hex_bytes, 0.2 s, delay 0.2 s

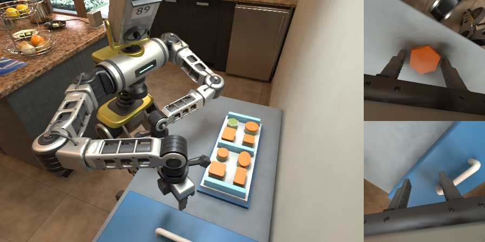R -20 602 324, 0 100 0, 57 0 -82, 55. L -89 753 594, 0 100 0, 15 0 99, 69. Base. Camera 767, 0 68 74, 100 0 0

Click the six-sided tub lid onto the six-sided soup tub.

8008008008008008008027FD8088038008008009DF800800800
